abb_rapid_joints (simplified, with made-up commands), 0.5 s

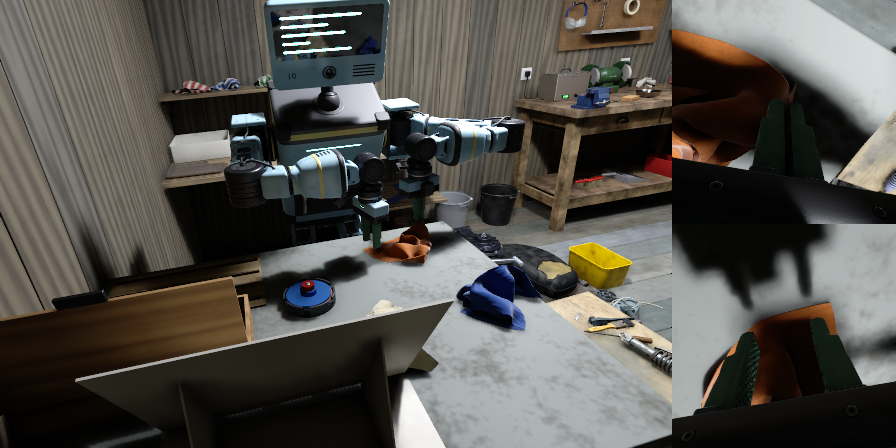R joints 117 8 -89 102 -93 91 168, 413 42 52, 0 0 -100, -96 -27 0, 42. L joints 117 56 -85 140 -89 93 -79, 343 209 71, -1 0 -100, -29 96 0, 2. Torso joints 362. Base. Camera 1360 -221 558, -90 16 -42, 20 98 -7
T_ROB_R: MoveAbsJ [117.3,7.7,-89.2,102.0,-92.9,90.8,168.3], v10, fine, tool0;
T_ROB_R: g_MoveTo 41.5;
T_ROB_L: MoveAbsJ [117.3,55.8,-85.5,139.8,-88.9,92.7,-79.0], v10, fine, tool0;
T_ROB_L: g_MoveTo 2.3;
Set_torso [362.5];
Set_base [0.0,0.0,0.0];

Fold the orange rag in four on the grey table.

T_ROB_R: MoveAbsJ [116.8,7.4,-89.5,102.3,-93.5,90.4,170.2], v20, fine, tool0;
T_ROB_R: g_MoveTo 37.5;
T_ROB_L: MoveAbsJ [116.8,56.5,-85.7,140.1,-89.5,92.5,-80.5], v10, fine, tool0;
